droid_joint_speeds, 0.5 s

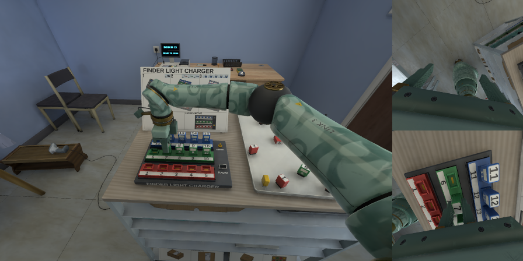R joints 101 15 -97 70 -117 100 -42, 580 -73 71, 1 2 -100, 91 -41 0, 19. L joints -10 108 37 119 153 -119 99, 379 378 231, 0 0 -100, 34 -94 0, 110. Torso joints 282. Base. Head -21 39. Camera 168 -30 469, 73 -28 -62, -36 -93 0

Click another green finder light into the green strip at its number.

[0.04, 0.01, 0.00, 0.02, 0.01, 0.03, -0.01, 1.00, 0.01, -0.01, 0.00, 0.01, 0.00, -0.01, 0.01, 0.00, 0.001, 0.000, 0.000, 0.000, 0.00, 0.00]
